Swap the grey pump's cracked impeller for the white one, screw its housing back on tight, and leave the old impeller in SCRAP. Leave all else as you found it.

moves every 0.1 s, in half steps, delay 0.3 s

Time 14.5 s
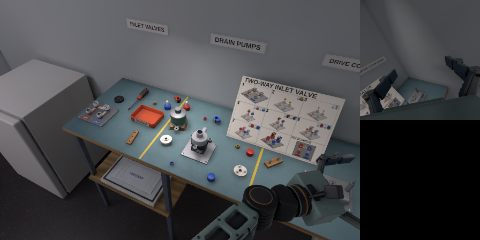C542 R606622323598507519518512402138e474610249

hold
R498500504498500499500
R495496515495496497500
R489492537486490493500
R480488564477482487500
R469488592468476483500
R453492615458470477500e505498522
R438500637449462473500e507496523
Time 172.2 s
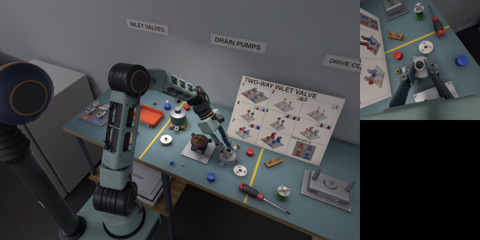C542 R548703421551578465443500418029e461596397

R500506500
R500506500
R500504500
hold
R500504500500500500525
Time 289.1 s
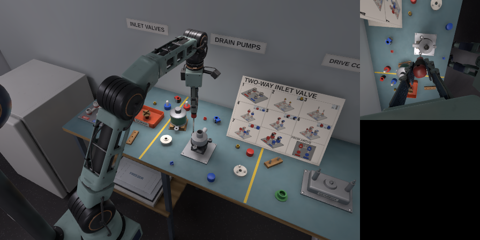C542 R512658443502600501477502403031e461592371

R500506500499610502500
R497506501497610501500
R497506501498610499500
R497506501500612500500
R497506501500610500500
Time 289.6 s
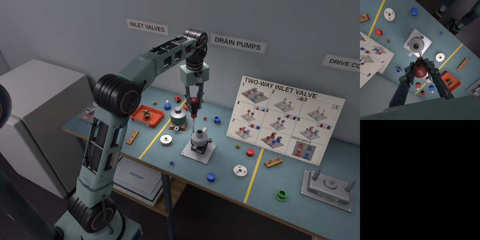C542 R512658443502600500405502468031e458592373

R499506502499612502500
R499506502499614502500
R499506502499614502500
R499506502500612500500
R499506502500594500500
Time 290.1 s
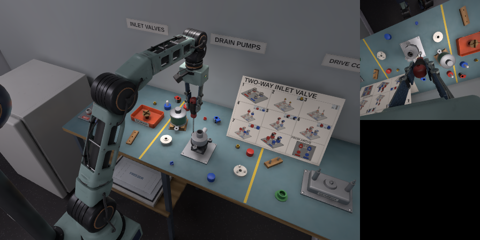C542 R511658443501600499421502561031e456593376

R499506502500574500500
R502506501499544502500
hold
R502506501500510500500
hold
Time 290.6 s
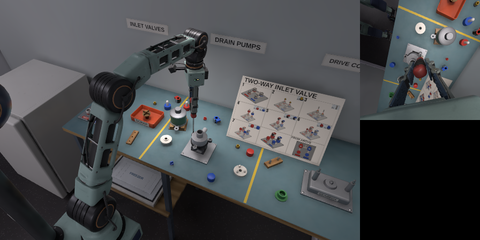C542 R511658443500600499491501600034e454593378

hold
R500502500500498500500
R501496498500488500500
R500488500
R500478500498494499500
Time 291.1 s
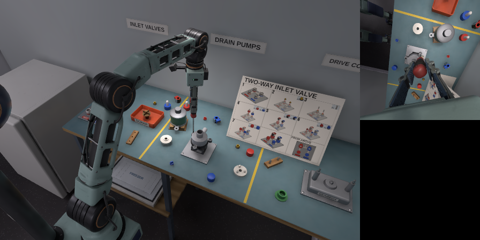C542 R511658444499600499497501600033e454594378

R500468500498488499500
R499462497500478500500
R496468485500466500500
R494480471500456500500
R493490454500452500500
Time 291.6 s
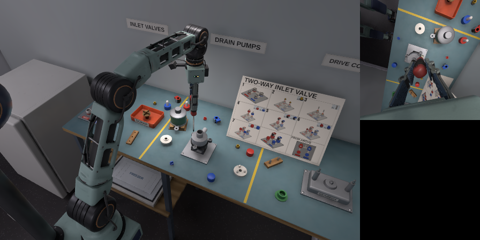C542 R511654444500600498488501599033e454594379

R496496440500452500500
R502498436499452502500
R510500438499452502500
R514500449500452500500
R511502463500452500500
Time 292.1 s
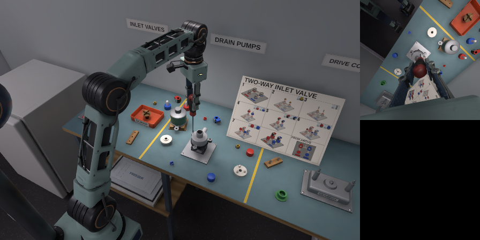C542 R510649434501600499451501587033e451589370

R507514481498450499500
R504528495498452499500
R502530501500460500500
R500520500500472500500
R500508500500486500500
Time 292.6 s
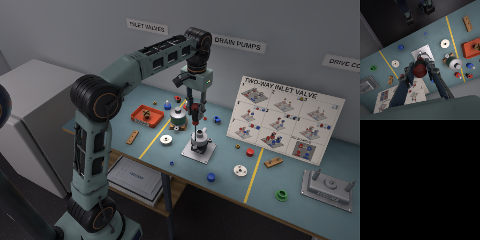C542 R512650422501600499417501556033e449586362

R500502500
hold
R500500500500500500500
hold
R501500498
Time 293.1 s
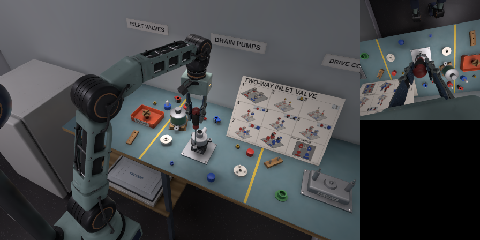C542 R513655422501600498407501537033e449586362

R499502497
R500504500
R499506502
R500508500
R500510500500504500500
R500506500500522500500
R499504502500544500500
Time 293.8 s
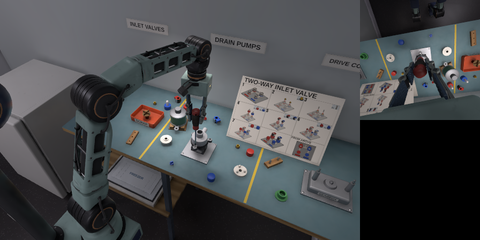C542 R513656422501600498407501537033e449586362

R499504502500574500500
R499504502500596500500
R501504503500604500500
R501504503500608500500
R501504503499610497500
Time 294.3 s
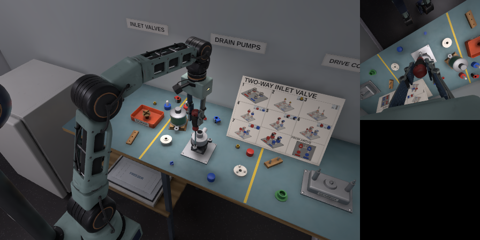C542 R512657422500600498430501571033e449586362

R499504502499608497500
R501504503500608500500
R502504501500610500500
R502504501498608499500
R502504501498608499500
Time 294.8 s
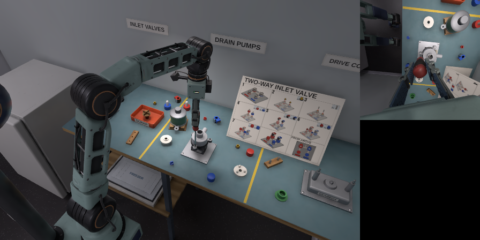C542 R512657423499600499521501598033e448586364

R502504501500610500500
R502504501500610500500
R502504501498608499500
R502504501497608501500
R503504499499608502500
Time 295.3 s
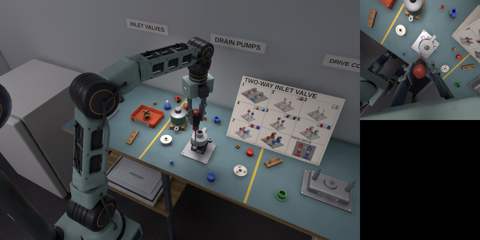C542 R513657423499600502594500535033e447586365

R501504498500602500500
R500504500500580500500
R500504500497560501500e485504522
R500504500499536502500e481506526
R497504501500516500500
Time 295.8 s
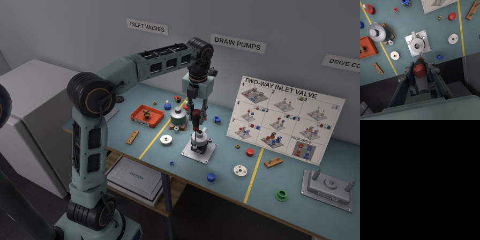C542 R513657423501600502583501444033e445586366

hold
R500504500
hold
R500498500500494500500
R499492502500486500500
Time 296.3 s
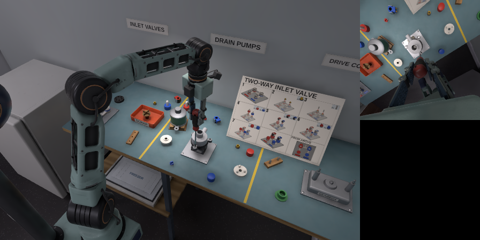C542 R513657423501600502568501426033e442587369

R499488502500474500500
R500494500500458500500
R498498499500434500500
R497500501500408500500
R497498501500394500500
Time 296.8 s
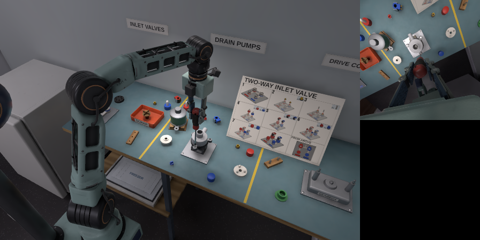C542 R513656423501600502578501437033e442587369

R497498501500388500500
R498500499500388500500
R498500499500390500500
R498500499500388500500
R498500499500388500500
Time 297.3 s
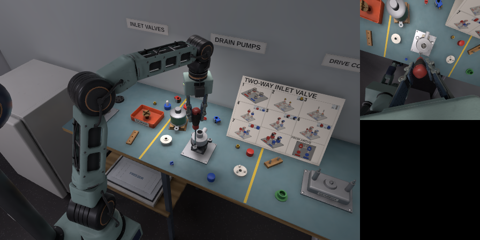C542 R513656423499600501598500521033e444587368

R499500497500388500500
R499498497499388502500
R499498497499388502500
R501500498500390500500
R501500498500390500500
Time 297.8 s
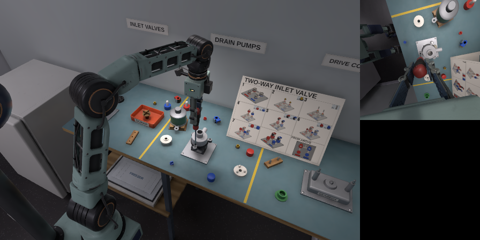C542 R512656423499600500531501595033e446587366

R499500497500390500500
R501500498500390500500
R501500498500390500500
R503500499500390500500
R503500499500390500500
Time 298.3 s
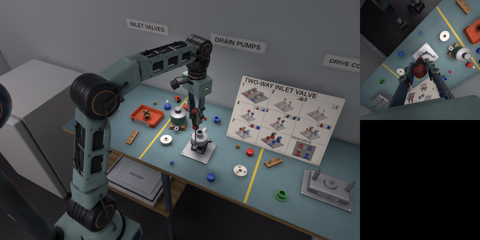C542 R512656422500600498434502575033e448586364

R503498499500390500500
R502498501500388500500
R502500501500388500500
R502500501500388500500
R502500501500388500500
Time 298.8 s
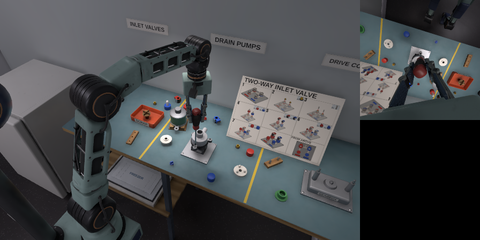C542 R513656422502600499402502483033e449586362

R502500501500388500500
R501500503500388500500
R501498503500390500500
R499498502500388500500
R499500502500390500500
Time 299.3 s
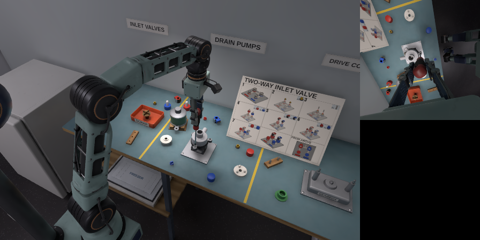C542 R513656422502600500465501406033e450586360

R499500502500414500500
R500500500500452500500
R500500500500474500500
R500498500500480500500
R500502500500482500500e516502490
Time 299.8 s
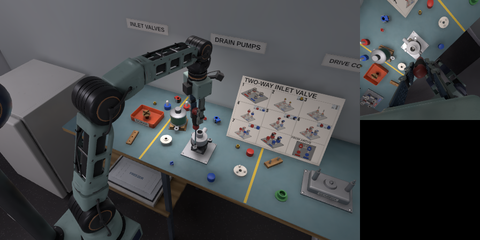C542 R513656423501600502553501415033e451586359

R500502500500482500500e532504475
R501500498502488501500e530504475
R500498500
R499504502500498500500
R499510502
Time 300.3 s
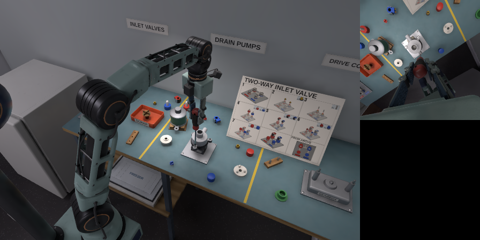C542 R513656423501600501567500426033e454586356

R500510500500514500500
R501506498500538500500
R501504498500566500500
R501504498500594500500
R498504499500608500500
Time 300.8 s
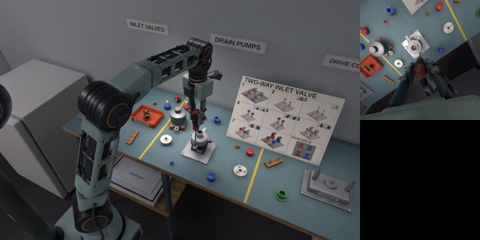C542 R513657423501600502562501422033e456586355

R498504499500614500500
R498504499500614500500
R498504499499612502500
R498504499500614500500
R498504499500612500500
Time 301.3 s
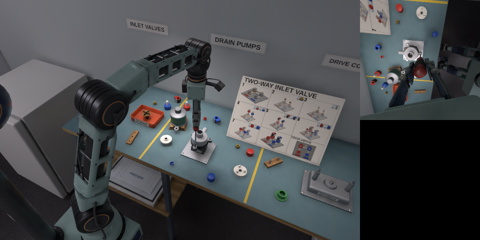C542 R513657422503600501477501403033e454586356

R498504499500614500500
R498504499502614501500
R497504501500614500500
R497504501500614500500
R499504502500612500500
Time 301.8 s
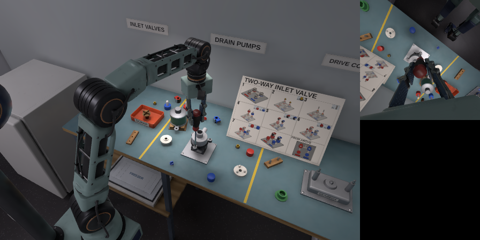C542 R513657422502600499404502471033e453586358

R499504502500612500500
R499504502500614500500
R499504502500614500500
R499504502500616500500
R501504503500614500500
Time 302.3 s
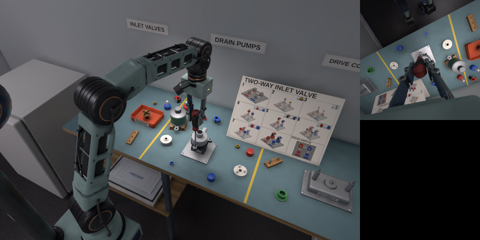C542 R512657422500600498427501568033e452586360

R501504503500614500500
R501504503498612499500
R501504503498616499500
R501504503500612500500
R502504501500614500500
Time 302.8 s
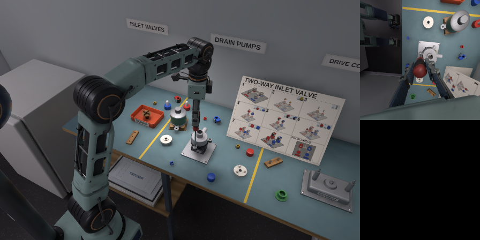C542 R512657423498600500523501597033e451586361

R502504501500612500500
R502504501500614500500
R502504501500612500500e498498499
R502504501499612502500
R503504499499614502500
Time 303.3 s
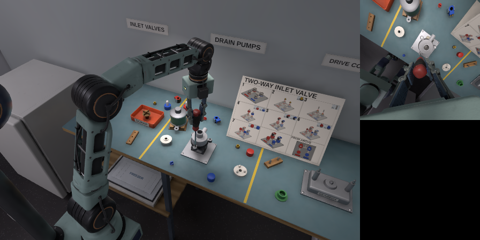C542 R513657423499600502596500529033e449586363

R500504500500590500500
R498504499500556500500
R500506500499532502500e489500513
R500508500499524502500e478504532
R499506502497522501500e466508543
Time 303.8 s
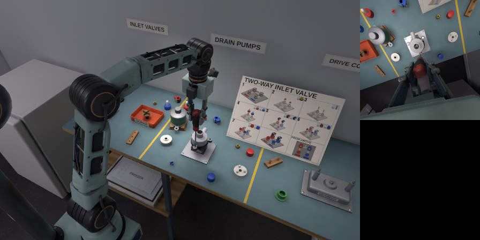C542 R513657423501600502581501441033e448586363

R497504501498516499500e470508534
hold
R498504499500502500500
hold
R499504502
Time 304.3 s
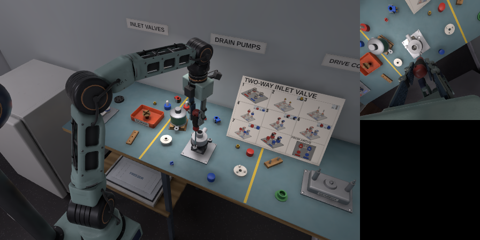C542 R513657423501600502568501427033e442587369

R499498502499494502500
R499490502500486500500
R499488502500472500500
R498492499500456500500
R500500500500430500500
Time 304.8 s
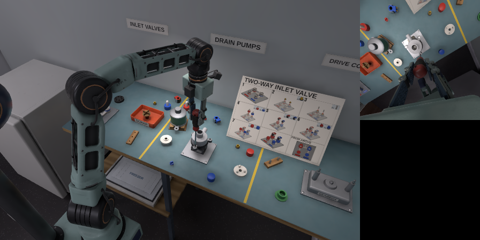C542 R513657423501600502570501429033e442587370

R497500501500406500500
R497500501500394500500
R497498501500390500500
R498498499502390501500
R498500499502390501500
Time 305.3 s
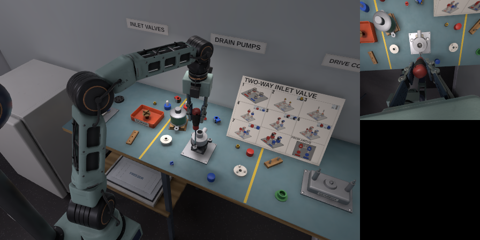C542 R513656423500600502599501483033e443587369

R499500497500390500500
R498500499500388500500
R498500499500388500500
R499500497500388500500
R499498497500388500500
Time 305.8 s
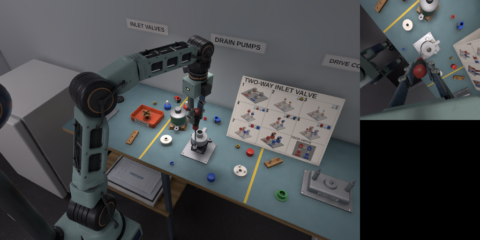C542 R512656423498600501566501575033e446587367

R499498497500390500500
R502500496500388500500
R501500498500388500500
R501500498500388500500
R501500498500388500500
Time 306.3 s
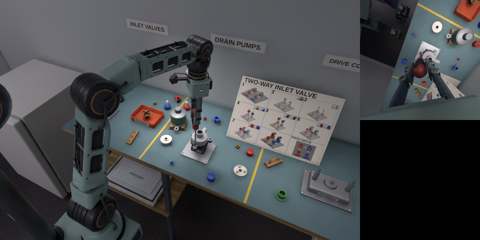C542 R512656423499600499469501595033e447587365

R503500499500390500500
R503500499500390500500
R503500499500390500500
R502498501500388500500
R502498501500390500500
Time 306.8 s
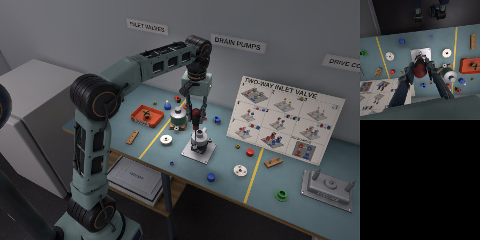C542 R513656422501600498402502521033e448586363

R502500501500390500500
R502500501500388500500
R502500501500388500500
R501500503500388500500
R501500503500390500500
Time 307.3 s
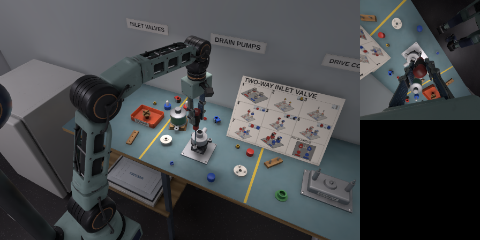C542 R513656422502600499431501427033e449586361

R501500503500390500500
R499500502500390500500
R499498502502416501500
R500498500502452501500
R500500500500476500500
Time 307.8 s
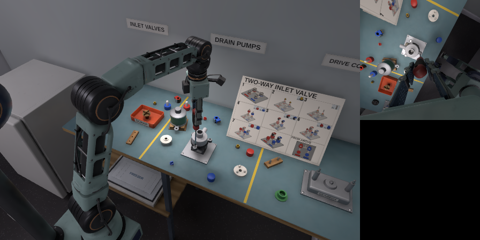C542 R514656423502600501528501404033e451586360

R499500502500482500500
R497502501500482500500e517502488
R500500500500482500500e533502474
R502500496500488500500e527502475
R501500498
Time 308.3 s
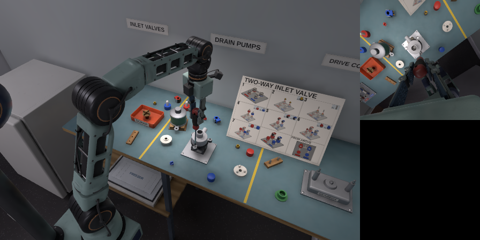C542 R513656423501600502562501422033e451586359

R496506503
R499510502
R500510500500516500500
R500506500500540500500
R500504500500568500500
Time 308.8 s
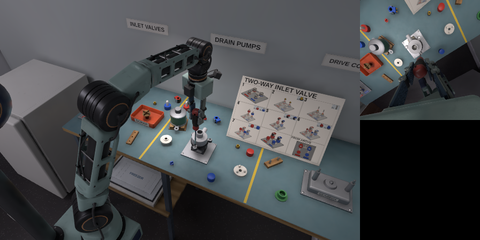C542 R513657423501600502568501426033e456586355

R501504498500594500500
R501504498500610500500
R499504497500614500500
R498504499500614500500
R498504499500614500500
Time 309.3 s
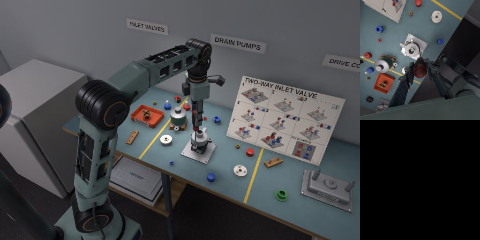C542 R513658423502600501517501401033e455586355

R500504500499612502500
R500504500499616502500
R498504499500614500500
R496504498500614500500
R497504501500614500500
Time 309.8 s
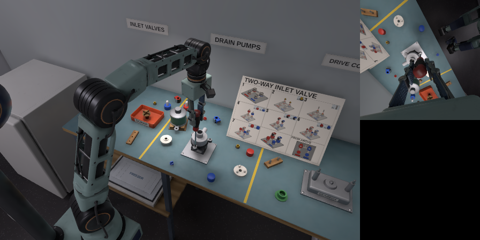C542 R513658422502600499423501436033e453586357

R497504501500614500500
R497504501500614500500
R499504502500616500500
R499504502499614502500
R499504502499612502500
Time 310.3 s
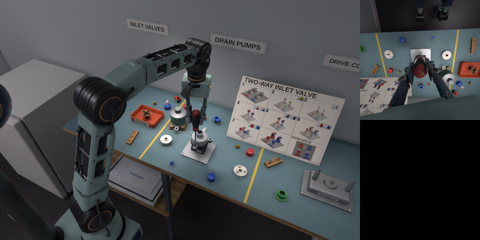C542 R512658422501600498406502534033e452586359

R499504502500616500500
R498504504500616500500
R500504504500614500500
R501504503499614502500
R501504503499616502500
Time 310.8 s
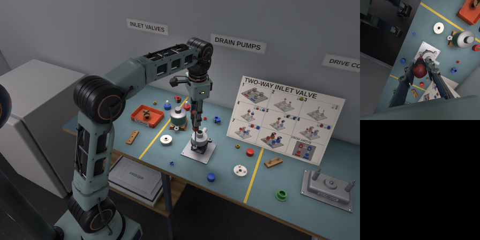C542 R512658422499600499483501599033e451586361

R501504503500612500500
R499504502498614499500e496498498
R502504501500612500500
R502504501499614502500
R502504501499614502500
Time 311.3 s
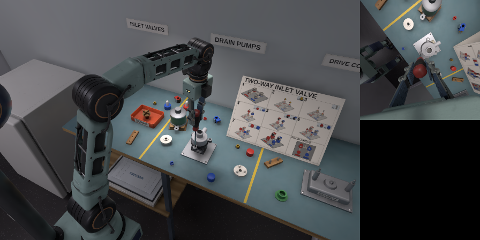C542 R513658423499600501577500564033e450586362

R502504501500616500500
R501504498500612500500
R500504500500586500500
R500504500499552502500
R500506500499530502500e490504515
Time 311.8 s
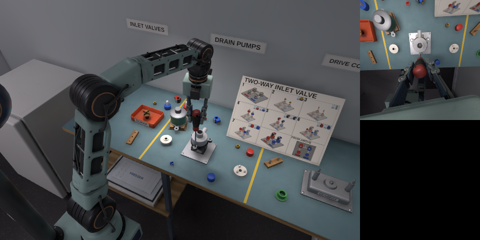C542 R513658423500600503594501466033e449586362

R500508500499524502500e478506532
R499506502497524501500e466508543
R498506504498516499500e471508537
hold
R499504502500502500500
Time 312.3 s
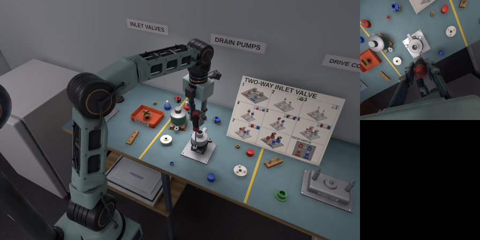C542 R514658423501600503572502430033e445586365

R500504500
hold
R499498502500494500500
R499490502500486500500
R499488502500472500500
